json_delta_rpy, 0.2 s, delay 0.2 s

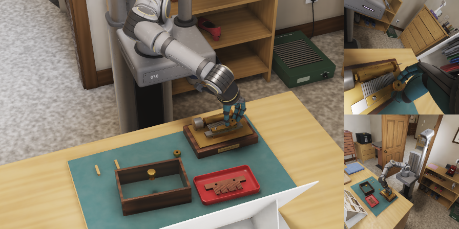R 521 92 97, 8 -13 -99, -44 89 -15, 30, tips 12 18 105, 20 60 105, 6 60 105. Base. Camera 1693 -472 1221, -73 23 -65, 33 94 -3

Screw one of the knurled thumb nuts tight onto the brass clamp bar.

{"arm": {"position": {"x": 0.0, "y": 0.4, "z": -0.1}, "rotation": {"roll": 0.0, "pitch": 0.1, "yaw": 5.7}, "grip": 0.21, "thumb": {"thumb_x": 0.6, "thumb_y": 1.0, "thumb_z": -0.5}}}
